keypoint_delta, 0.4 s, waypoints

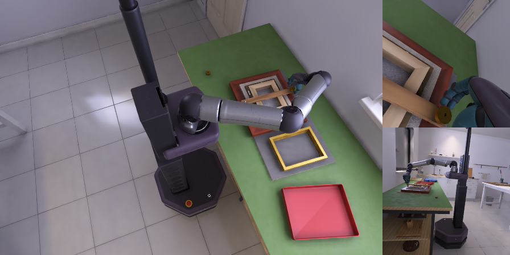R 505 1072 755, 0 100 -2, -17 2 99, 38, tips 15 21 124, 24 73 126, 7 74 126, -10 41 61, -21 40 55. Base. Camera 1989, -4 90 44, 100 4 0

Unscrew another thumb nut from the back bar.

R499499498461501517535499495t500501500i500499500m500500500r500500503l500500503 B500500500
